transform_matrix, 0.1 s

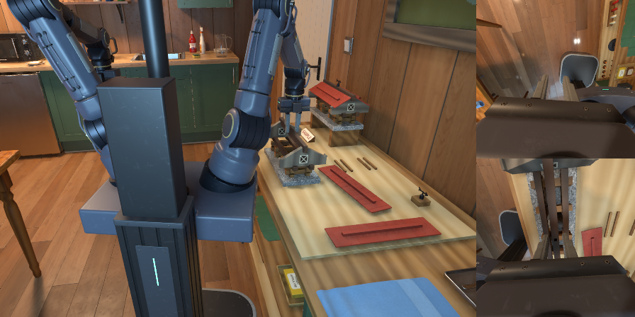R 376 -351 173, 0 0 -100, 25 -97 0, 27. L 317 327 283, 0 0 -100, 0 -100 0, 29. Base. Camera -772 -266 610, 89 10 -44, 10 -99 -1
right matrix: 0.967 0.254 -0.002 0.376 0.254 -0.967 0.002 -0.351 -0.002 -0.002 -1.000 0.173; gripper: 0.027
left matrix: 1.000 -0.002 0.001 0.317 -0.002 -1.000 0.000 0.327 0.001 0.000 -1.000 0.283; gripper: 0.029
base: 0.000 0.000 0.000

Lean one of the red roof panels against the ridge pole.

right matrix: 0.966 0.257 -0.002 0.365 0.257 -0.966 0.002 -0.361 -0.001 -0.002 -1.000 0.196
left matrix: 1.000 -0.002 0.001 0.316 -0.002 -1.000 0.000 0.327 0.001 0.000 -1.000 0.283
